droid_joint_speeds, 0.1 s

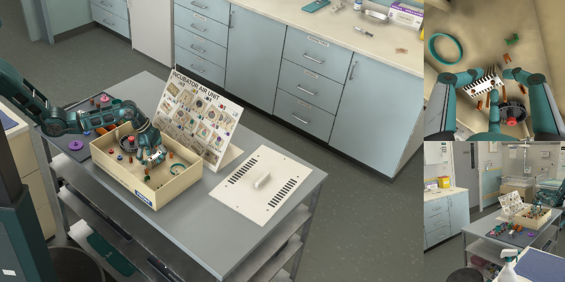R joints 71 24 77 -17 -64 -151, 219 -480 98, 2 -1 -100, 11 99 -1, 44, tips 0 -32 152, 23 13 151, -29 17 151. Torso joints 839. Base. Camera -1070 -787 1308, 76 4 -65, 9 -100 4

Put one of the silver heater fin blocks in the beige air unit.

[0.00, 0.07, 0.48, 0.06, -0.53, -0.17, 0.59, 0.000, -0.001, 0.010, 0.011, 0.010, 0.012, 0.031, -0.019, 0.007, 0.000, 0.000, 0.000, 0.00]
